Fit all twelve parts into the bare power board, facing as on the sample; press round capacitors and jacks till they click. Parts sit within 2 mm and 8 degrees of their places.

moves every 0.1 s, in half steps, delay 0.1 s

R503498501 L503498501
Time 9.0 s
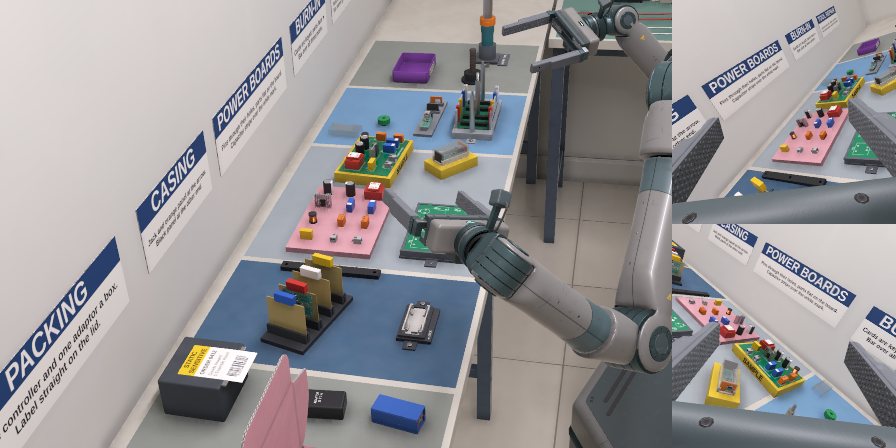C533 R584725775406507467467467588128e706781786 L517717603465507593590529532128e600768563

B500501504
B501505515
B503510530
B504515543
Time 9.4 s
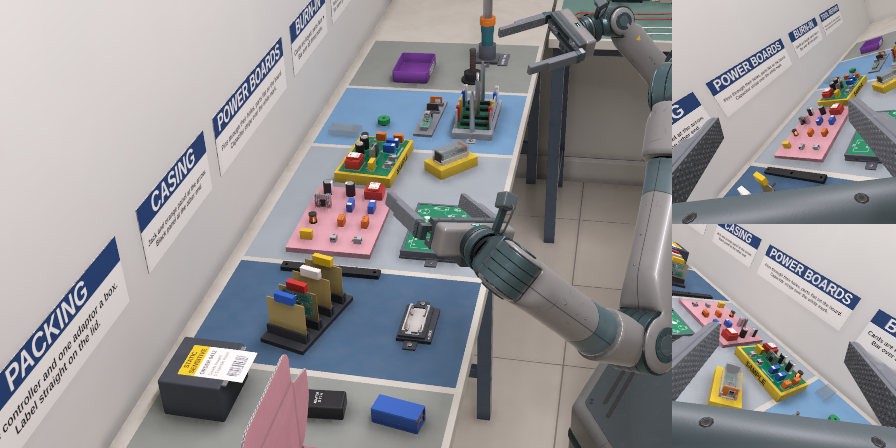C533 R578725770407507463463468587128e699780786 L519717595461507592589529536128e604768558

B505520554
B505523563
L503498497 B505524570
R504498498 B505525573
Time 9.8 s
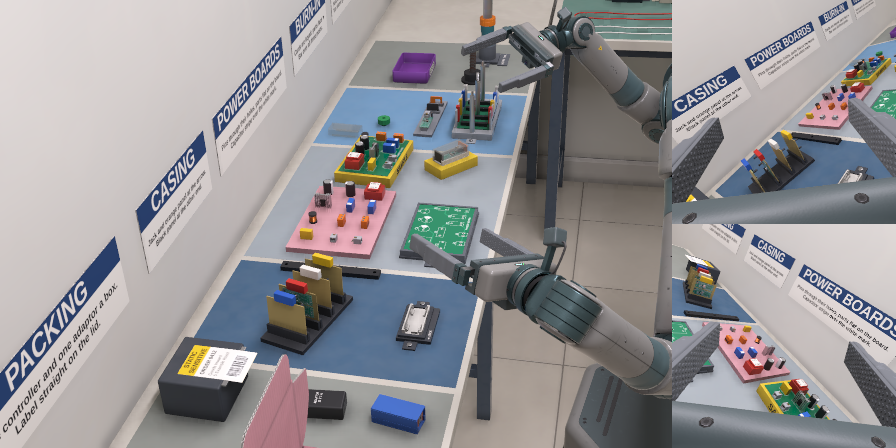C533 R554725742416507446447467578128e670780780 L528718559444507583581528552128e619768539

B506525572
B506523567
B505521560
B504517551
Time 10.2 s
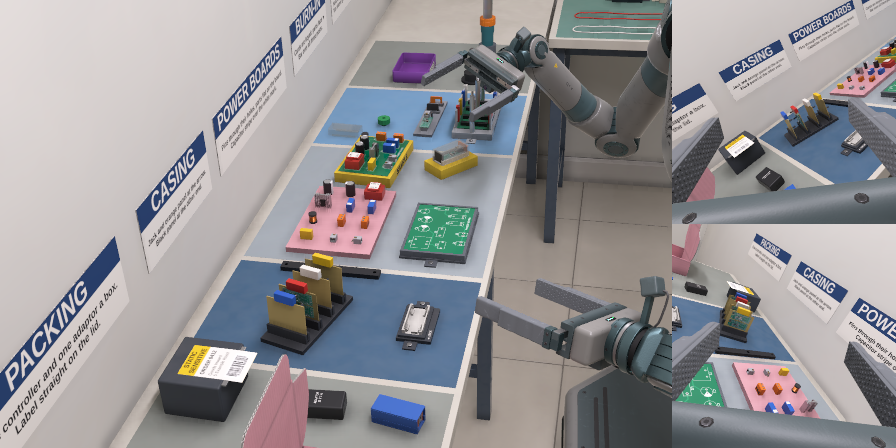C533 R536725710427507432434467567128e646781772 L544718526430507571570528566128e634768525

B503513539
B502508525
hold
hold
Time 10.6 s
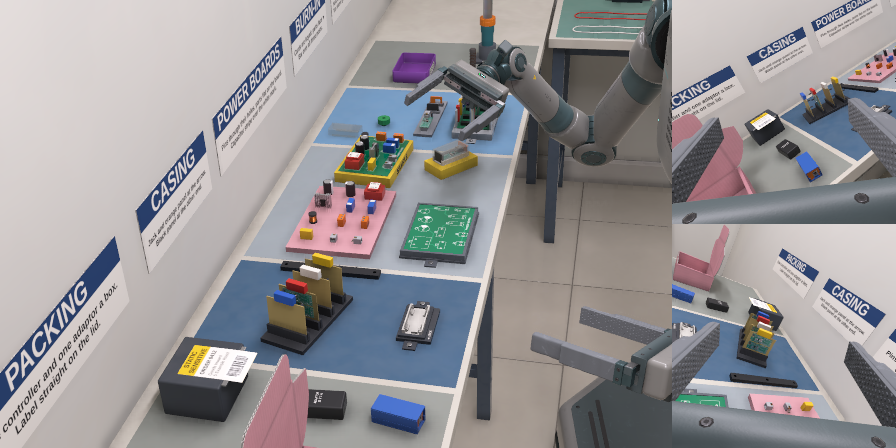C533 R529725692435507425427467560128e629781762 L556718509423507564563528573128e648768516

hold
hold
hold
hold
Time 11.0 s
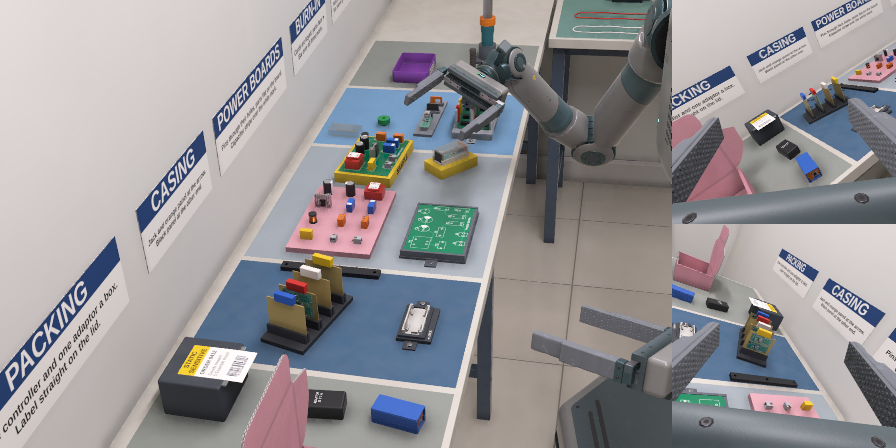C533 R529725693434507425427467560128e629781762 L556717510423507564563528572128e648768516

hold
hold
R487508506501498497483
R468518508506498493466
R455530511511496484500
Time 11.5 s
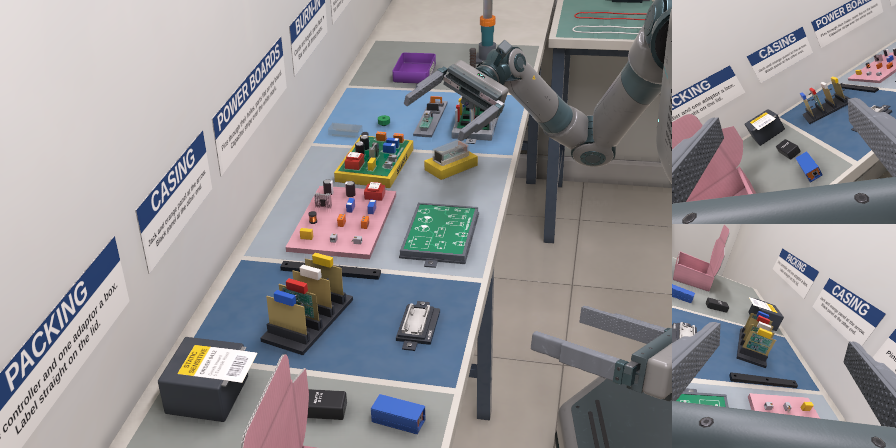C533 R528725693435508425427468560113e629780763 L556717510423507564563528572128e648768516

R448536512515492476483
R447540515520490471500
R447542515524490470483
R450544516526490469500
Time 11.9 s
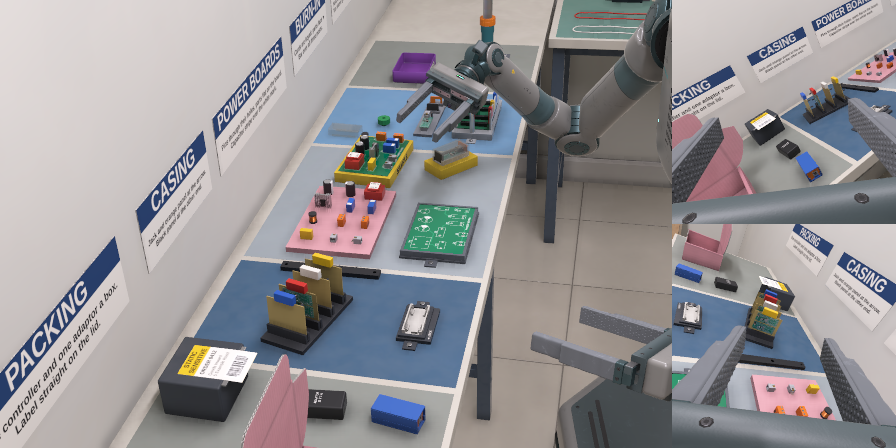C533 R519732694440522423421472554077e619774767 L555717510423507564563528572128e648768516

R452544515526490471484
R455546516526490471500
R455546516527492473483
R457548517527492473500
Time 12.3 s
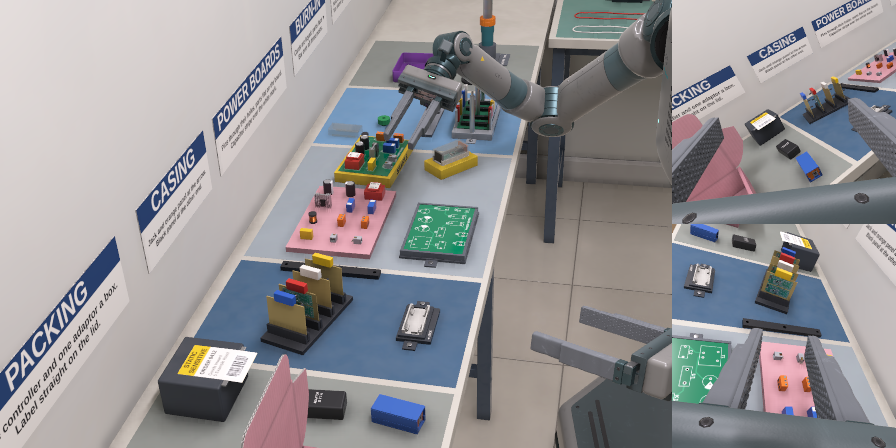C533 R510740697451544425413480545044e604763772 L555717510423507564563528572128e648768516

R459550516528490474500
R461554515528490474500
R465556515530490474500
R470560516531490475500e435458472
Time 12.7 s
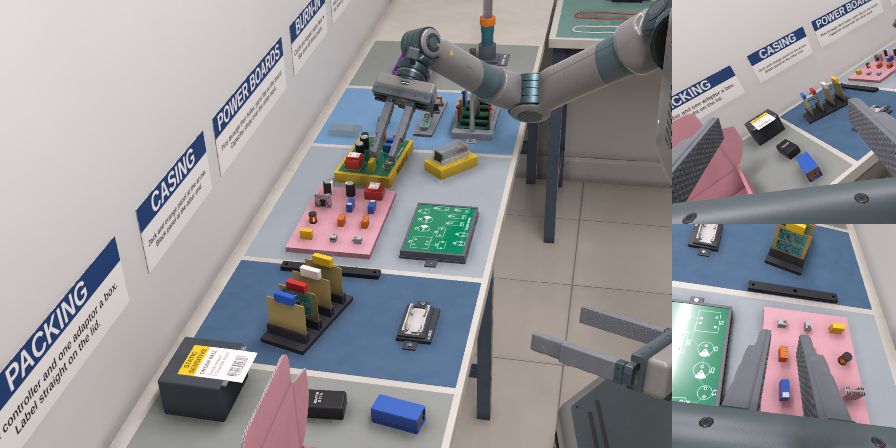C533 R502749699465564431408489536027e592753771 L555717510423507564563528572128e648768516

R474562516531490477500
R480570513532492479500
R486576513529492481500
R493572510520494487500
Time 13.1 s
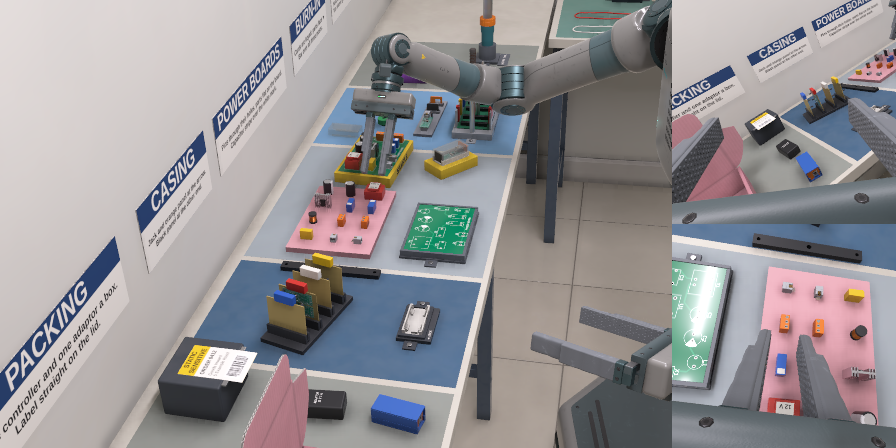C533 R496761701480580443404497529027e581746766 L555717510423507564563528572128e648768516

R499562507
R500536504
R501516502
hold
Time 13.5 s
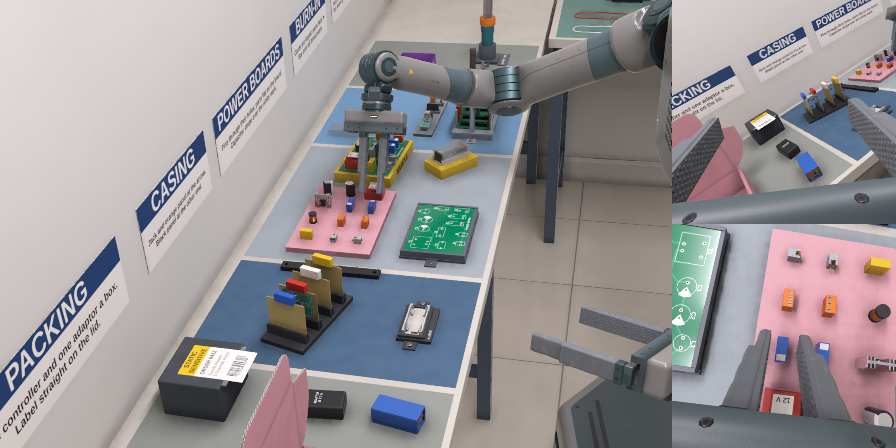C533 R495773703487586450403500526027e579746764 L555717510423507564563528572128e648768516

R503500501
hold
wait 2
R503496503
hold
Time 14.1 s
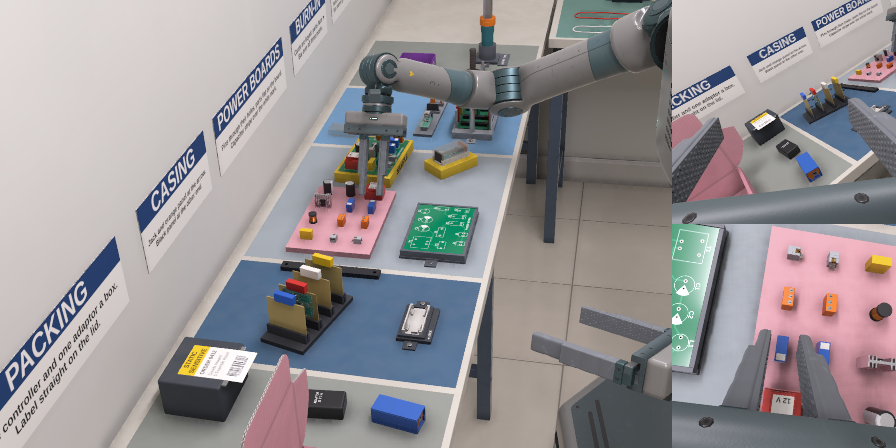C533 R495773703487586450403500526027e579746764 L555717510423507564563528572128e648768516

R503496503
hold
hold
R503516501
R502532499
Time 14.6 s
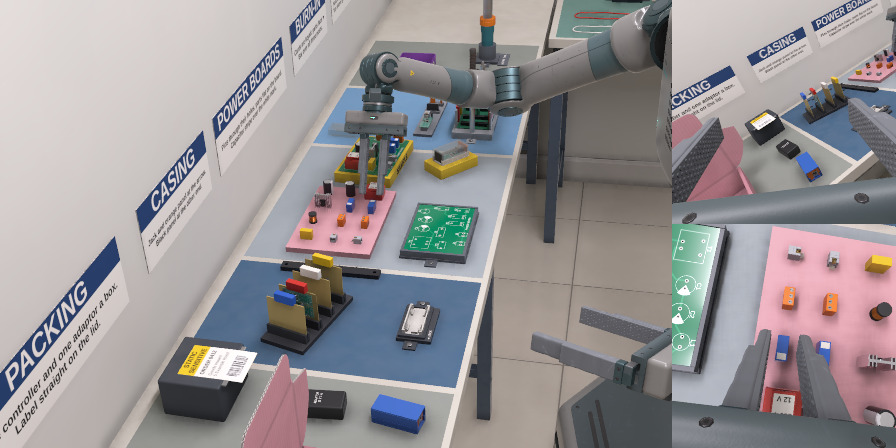C533 R495773703487586450403500526027e579746764 L555717510423507564563528572128e648768516

R502544499
R500542500501502502500
R501530502
R503514501
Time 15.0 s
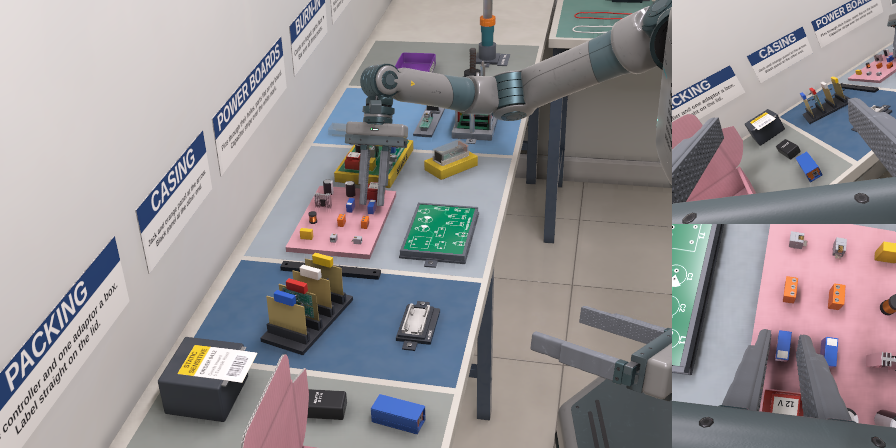C533 R495781702486586450404500527027e581748764 L555717510423507564563528572128e648768516

R501500502500500500500
R503498501500500500473
hold
R503498501
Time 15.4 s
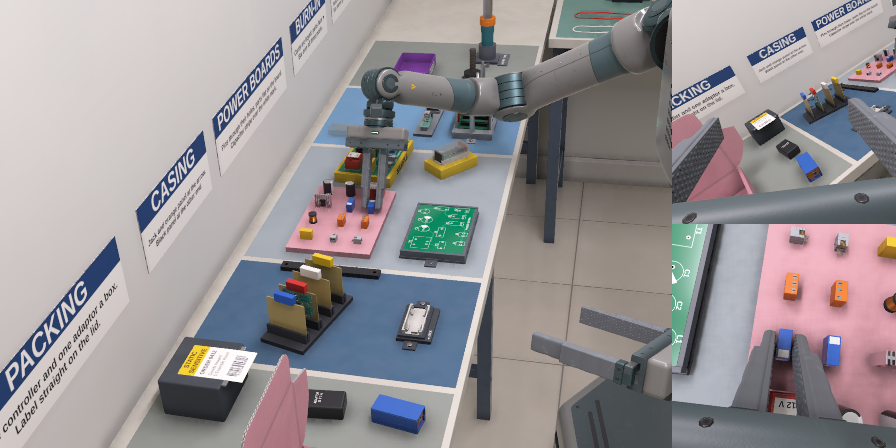C533 R495782702486586451404500527012e581749764 L555717510423507564563528572128e648768516

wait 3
R501478502e492496493
R501452502
R500416500500504500500
R503392501500510500500
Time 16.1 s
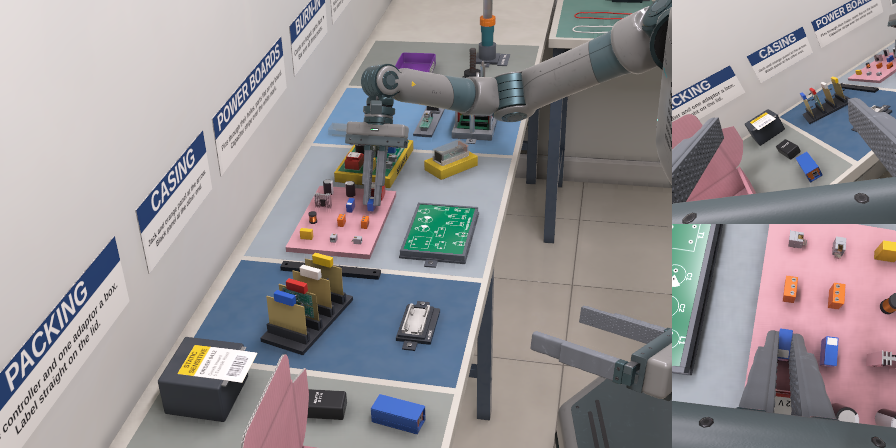C533 R495778703486586450404500527012e580748763 L555717510423507564563528572128e648768516

R503382501500522500500
R504386500500534500500
R508394499500542500500e487476506
R513400494498546501500e486476502
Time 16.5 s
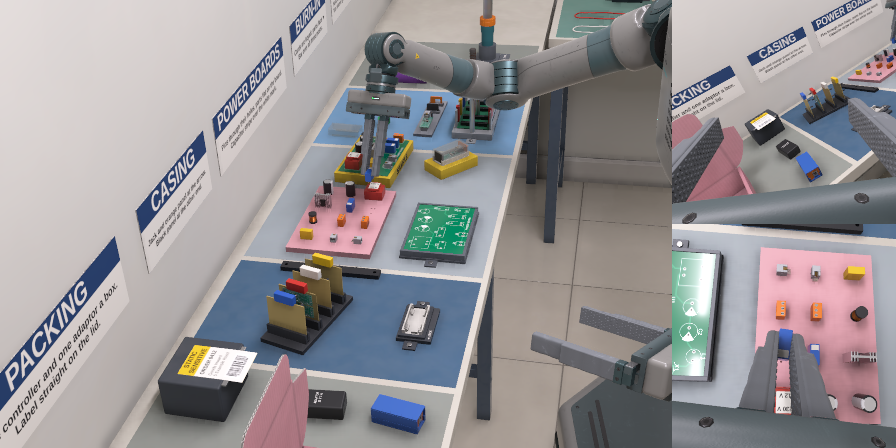C533 R495759702480586453408499539012e577741766 L555717510423507564563528572128e648768516

R524406489498546501500e489464514
R535416485499546498500e492446530
R551438477499544498500e498450534
R564460471499542498500e500460530
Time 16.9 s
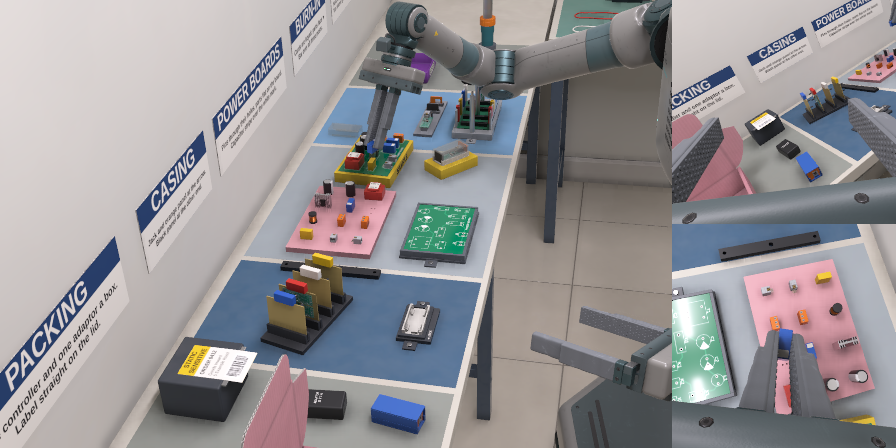C533 R500740700466586462425499566012e575732770 L555717510423507564563528572128e648768516

R576482464498542501500e503472521
R581492461498544501500e498472514
R585498460497546499500e490464507
R585498460499546498500e478454499
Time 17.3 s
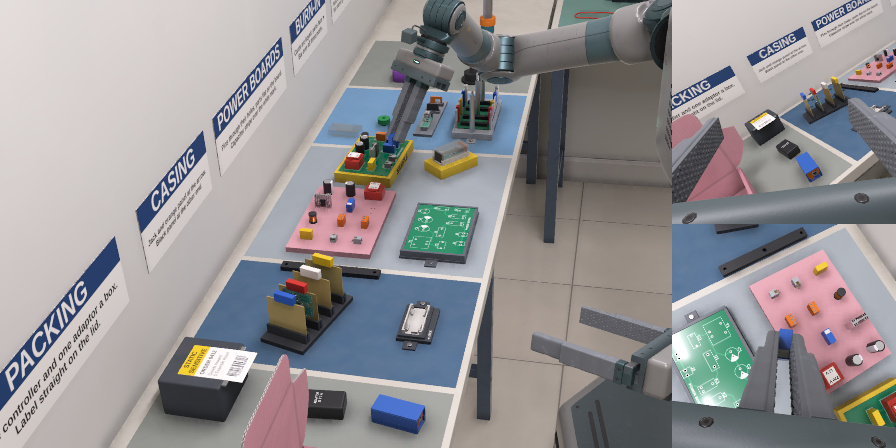C533 R511737694457586471443499582012e575729773 L555717510423507564563528572128e648768516

R583500461499544498500e467442491
R581506461499544498500e459440477
R574522469499544498500e460450470
R566542475499544498500e462460464
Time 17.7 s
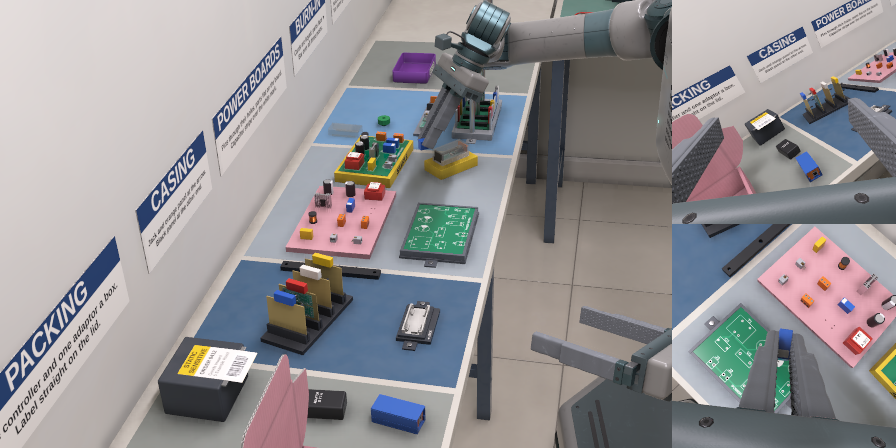C533 R526737687450585484468499595012e570719772 L555718510423507564563528572128e648769516

R551564482499544498500e467476466
R539580489499544498500e472488462
R528590494499546498500e474496461
R522596499500546500500e476500460
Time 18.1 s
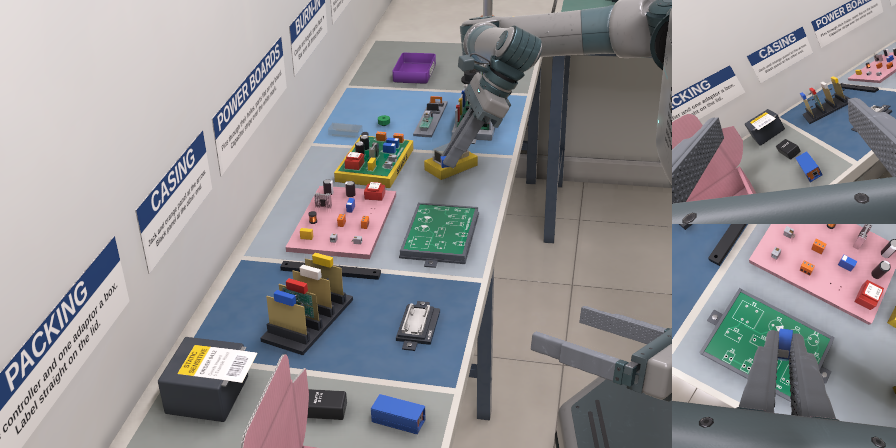C533 R536750683448586500499499600012e563714763 L555717510423507564563528572128e648768516

R516602502500542500500e478500461
R511606504500536500500e481494467
R506594504499524498500e486490478
R505574502e491486489
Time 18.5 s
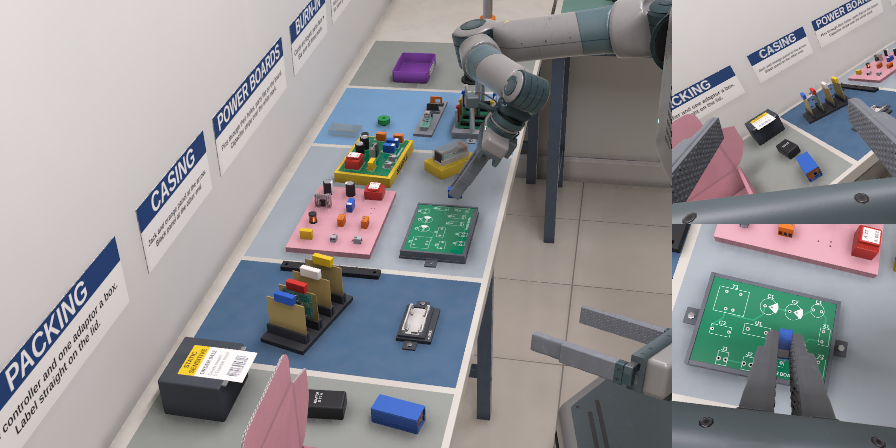C533 R538766683450585512522499598012e560714758 L555718510423507564563528572128e648768516

R503542503e497490497
R503518503498500501500e500496500
hold
hold
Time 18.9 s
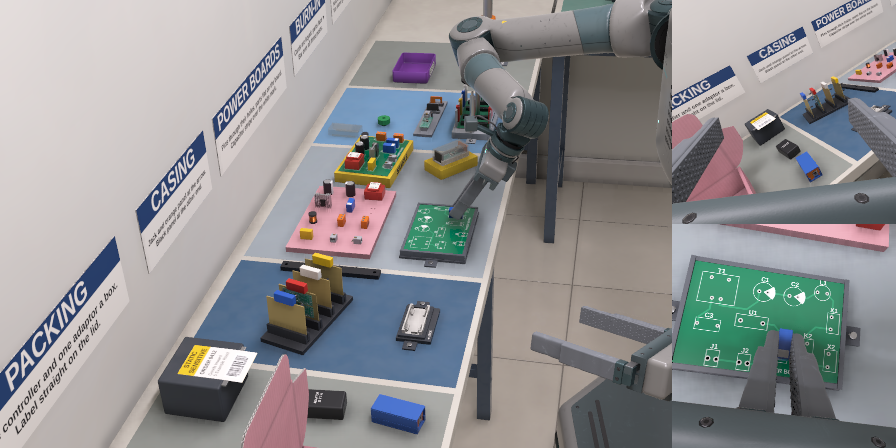C533 R538776683451586514527499596012e559712757 L555717510423507564563528572128e648768516

hold
R503504501e498496496
R503512501e497490497
R503514501e495486498
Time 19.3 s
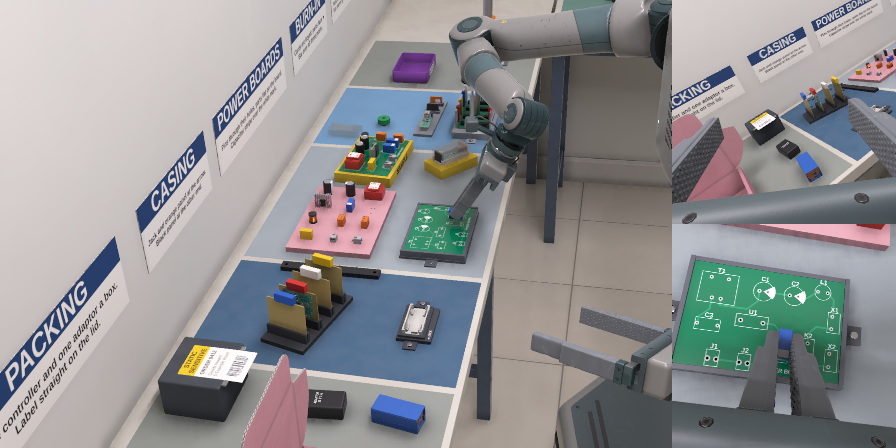C533 R539777683450586514526500596012e559712757 L555717510423507564563528572128e648768516

R503510501e494484496
R503508501e497492497
R503506501e498498496
R503508501
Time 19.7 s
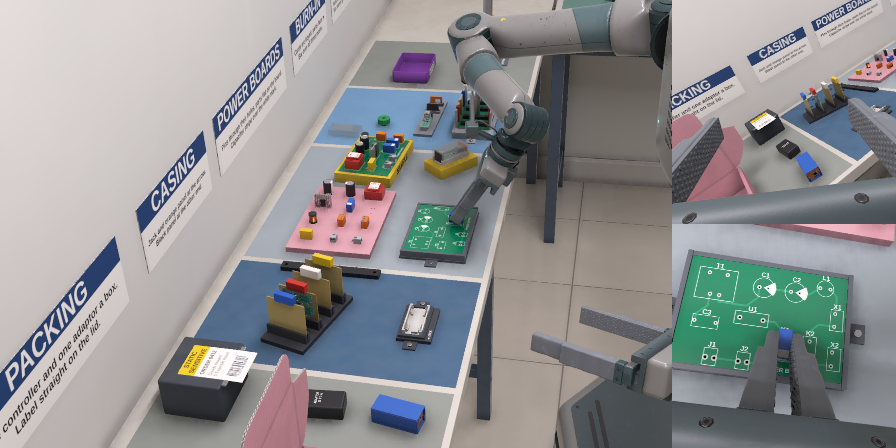C533 R539779683450586514526500596012e558710756 L555717510423507564563528572128e648768516

R503508501
R503510501
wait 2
R503512501
R503516501
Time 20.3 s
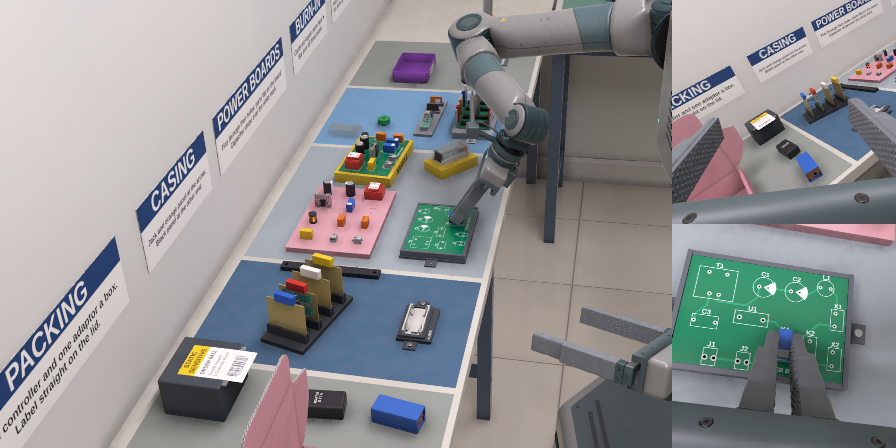C533 R539779683450585514527500596012e558710756 L556717510423507564563528572128e648768516

R503520501
R503522501
R503524501
R503526501
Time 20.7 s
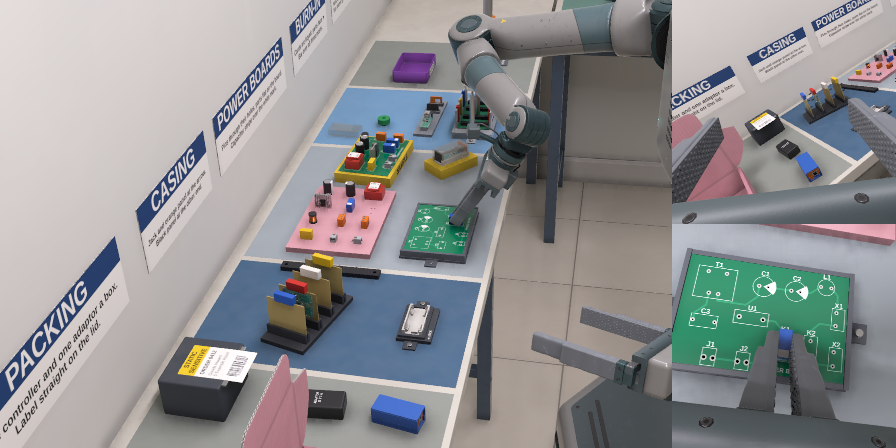C533 R539780683449585514527500596012e558711756 L556717510423507564563528572128e648768516

R503528501
hold
hold
R503520501
R503514501
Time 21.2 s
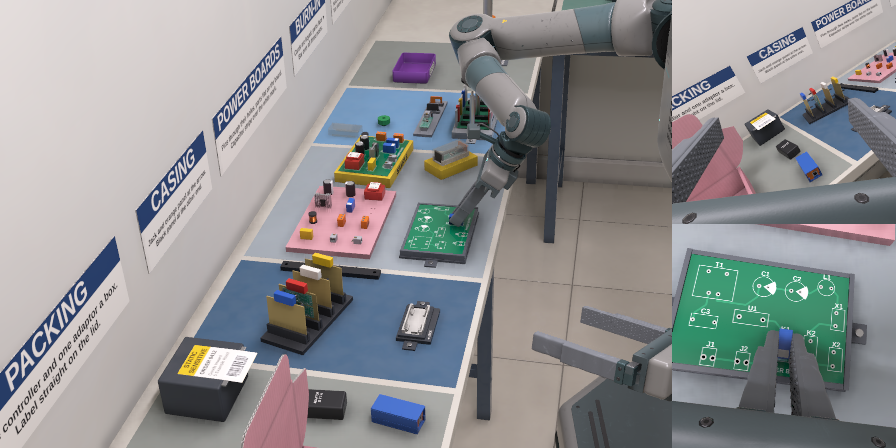C533 R539780683449585514527500596012e558711756 L556717510423507564563529572128e648768516

R503506501
R503500501498500496511
R503498501
R503496501499500498500
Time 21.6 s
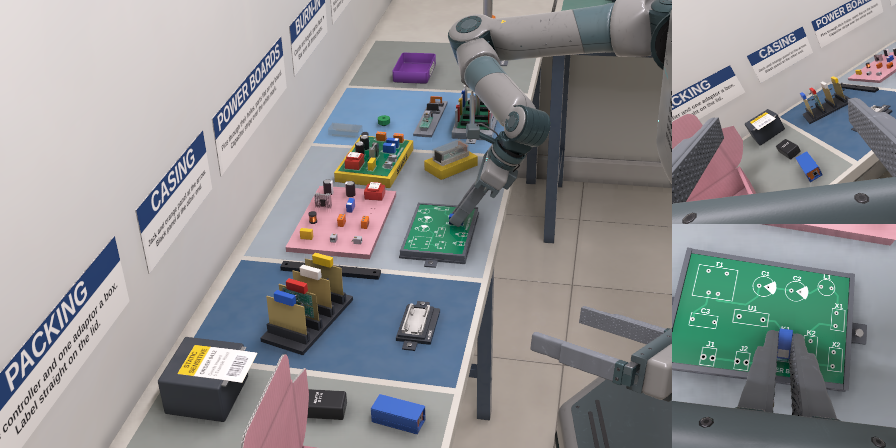C533 R538781683450585514527500596023e558711756 L555718510423507564563528572128e648769516

hold
hold
hold
hold
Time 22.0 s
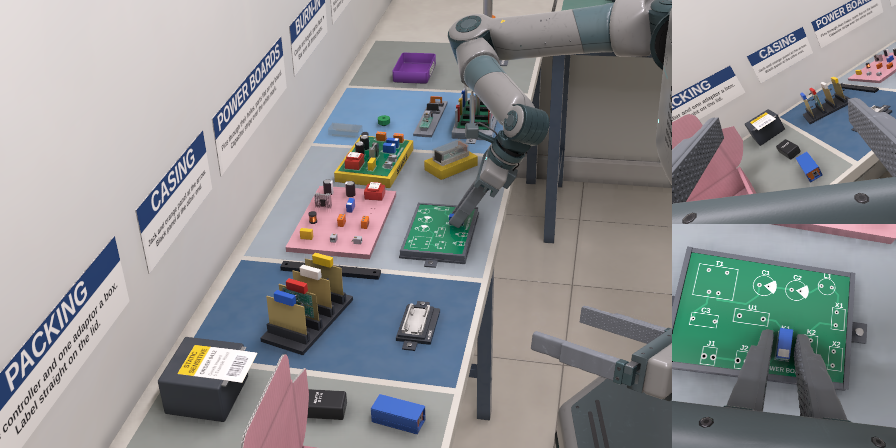C533 R539780683450586514527500596023e558711756 L556717510423507564563528572128e648768516

R501480502
R501458502e494468501
R494426501e490442502
R481406497
R450408492
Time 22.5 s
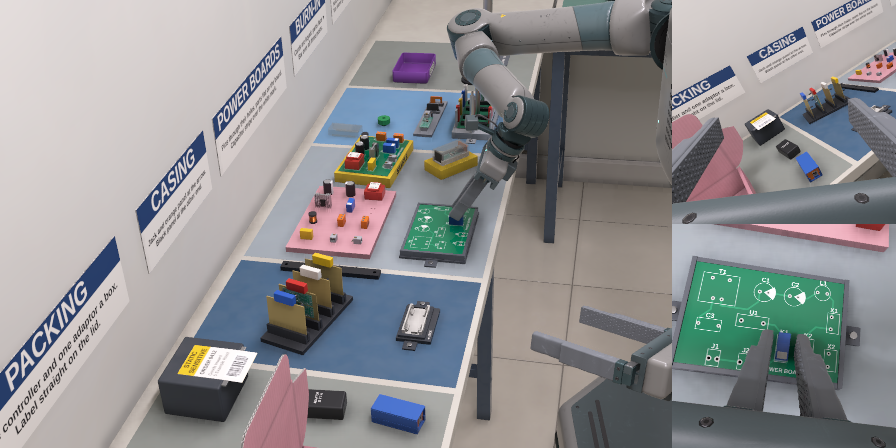C533 R538774683450586514527500596023e557706756 L555717510423507564563528572128e648768516

R421424485501500502504
R395450481e490460483
R385470477e488470477
R378488476499500503500e487484475
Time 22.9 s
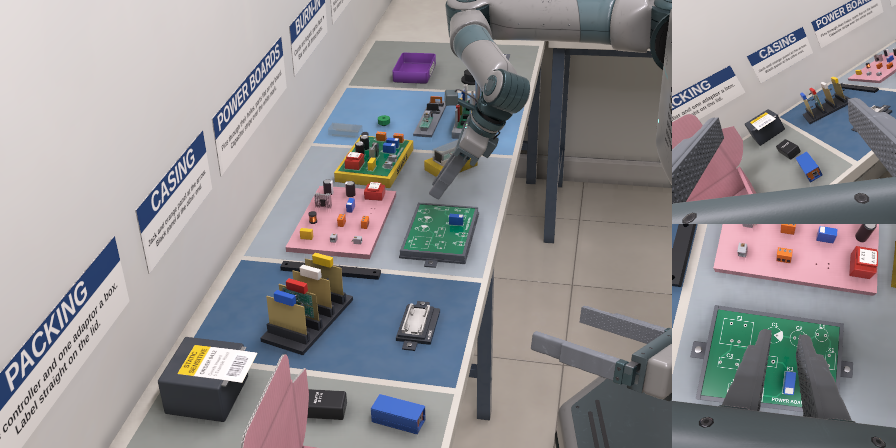C533 R526760680450585515527499596027e556695755 L555717510423507564563528572128e648768516

R378498476500498504500e485496467 Le499502498
R378508476e484508459
R380516477e482512455
R397544480500500504500e485528456 Le498500501
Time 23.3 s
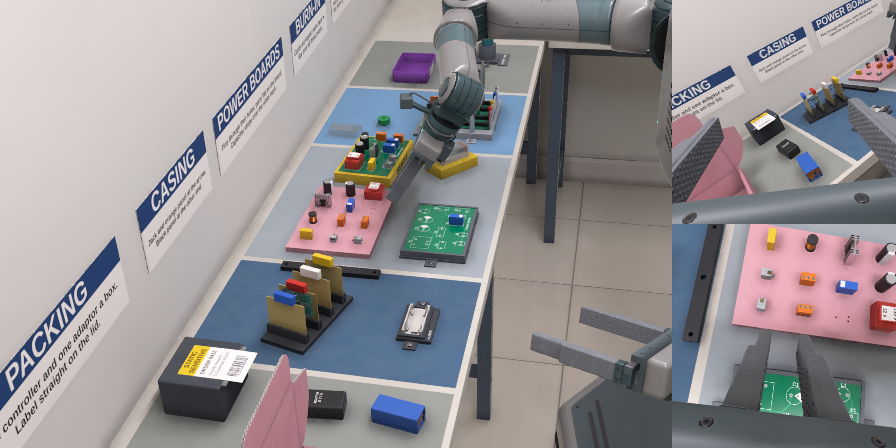C533 R503759675449585515526499596027e553693749 L555717510423507564563528572128e648768516

R419562486
R452566491
R479562498
R496540502
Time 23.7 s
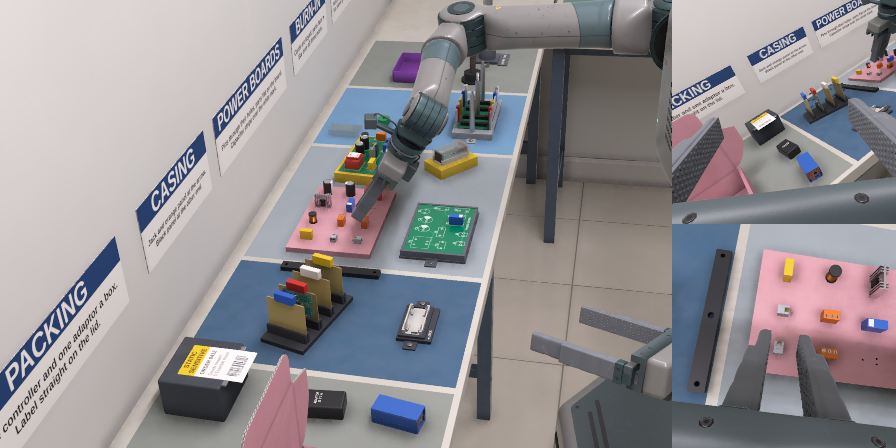C533 R488768672449585515527499596027e551698742 L555717510423507564563528572128e648768516

hold
hold
R503500501
hold
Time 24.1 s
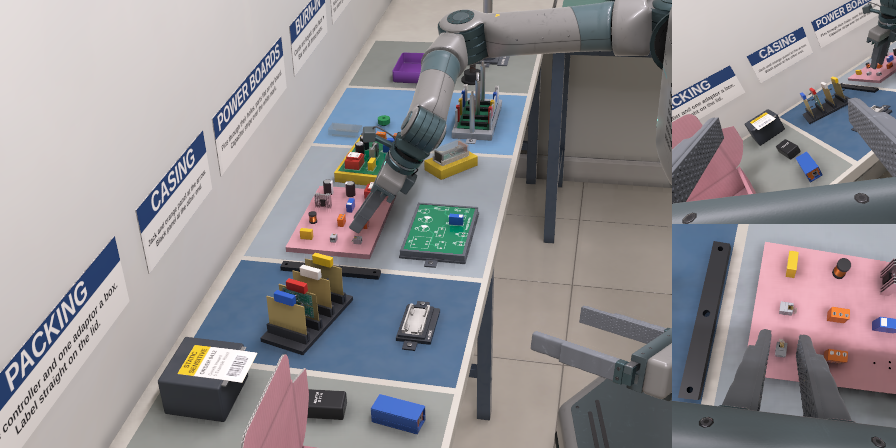C533 R487773672448584515526499596027e551702741 L556717510423507564563528572128e648768516

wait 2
R501514502498498501500
R501530502
R502544504
R501542502
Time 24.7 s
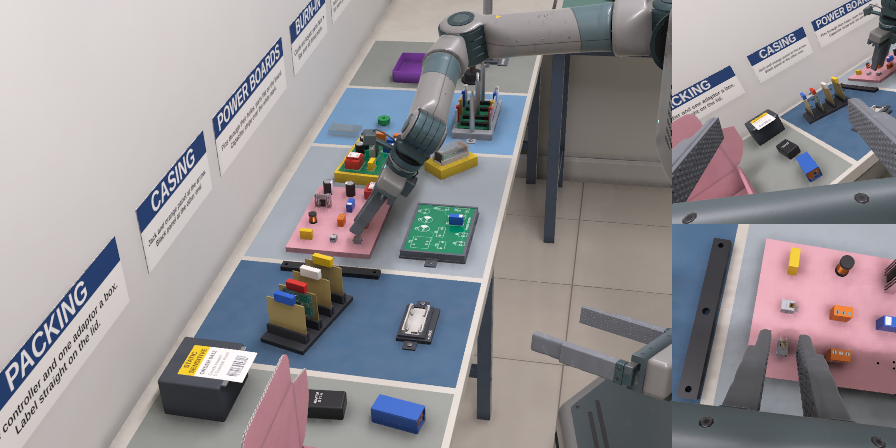C533 R487776672448584514526500597027e551705742 L556717510423507564563528572128e648768516

R503530501
hold
hold
R503498501500500500473
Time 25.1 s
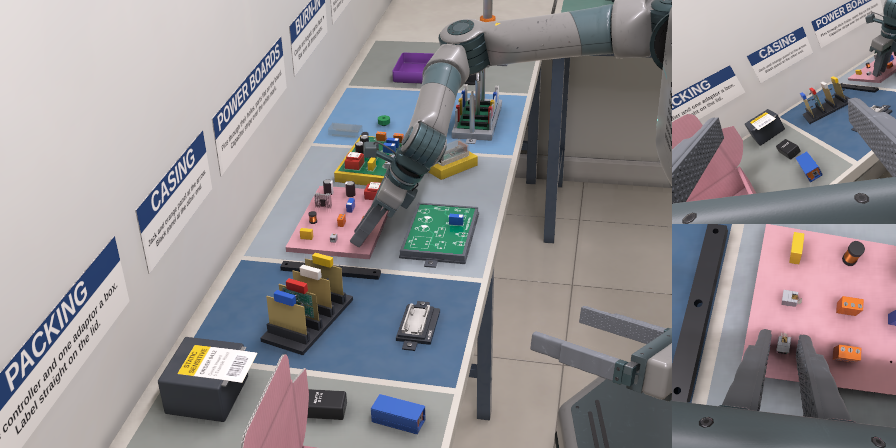C533 R487781672448584514526500597027e552708741 L555717510423507564563528572128e648768516

hold
hold
hold
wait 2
R503478501
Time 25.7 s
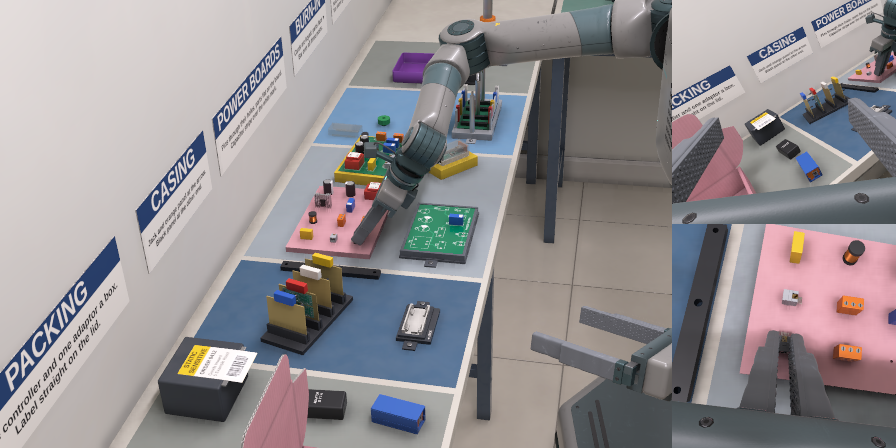C533 R487781672448584514526500597011e552708741 L555717510423507564563528572128e648768516

R503454501e496470500
R507420501e495452502
R517402499e495438509
R550406493
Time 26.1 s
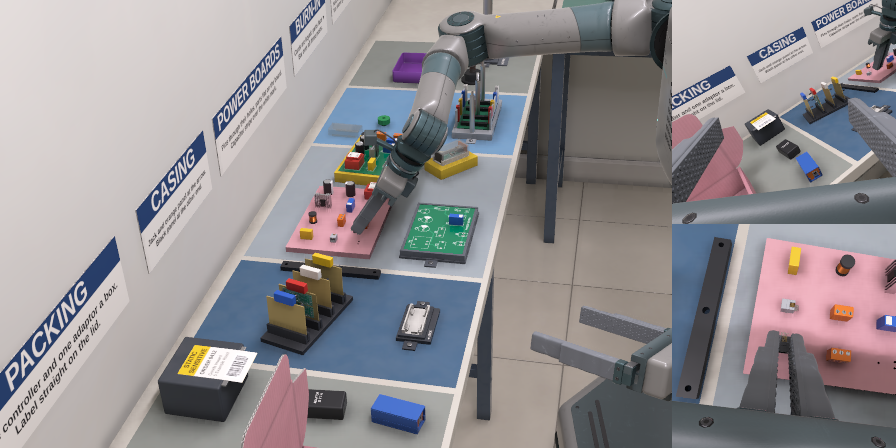C533 R487772672448584514526500597011e551703742 L555717510423507564563528572128e648768516

R585424488
R613450483
R625472481
R633490480
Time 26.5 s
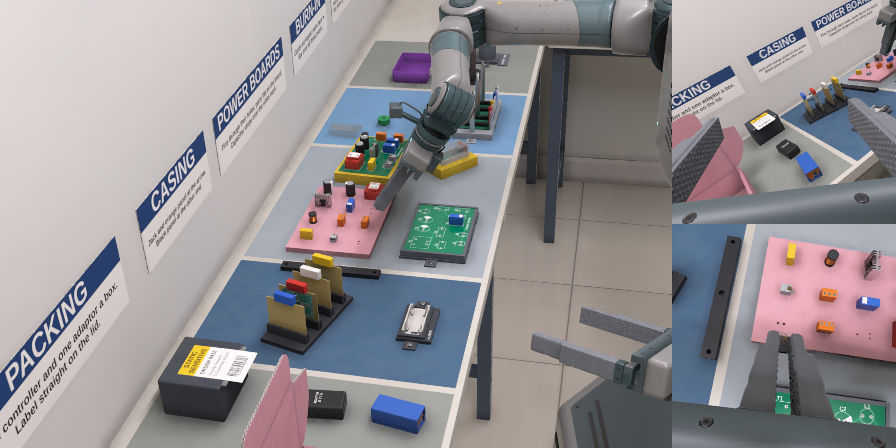C533 R502760670447584513525501597011e551695744 L556717510423507564563528572128e648769515

R635500479e493510475
R633514480e489496465
R629528480e484472450
R607556485501502497500e484480444
